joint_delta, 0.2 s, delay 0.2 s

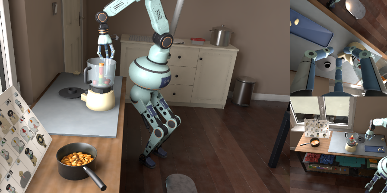R joints 115 28 103 22 61 -78, -171 -444 246, 20 2 -98, 64 -76 11, 31, tips 0 -24 147, 20 12 147, -20 12 147. Torso joints 206. Base. Camera 931 -1665 694, -50 77 -39, 82 57 9

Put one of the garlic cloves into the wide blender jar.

R568507615487361501501t500500500i500500500m500500500 B500500500
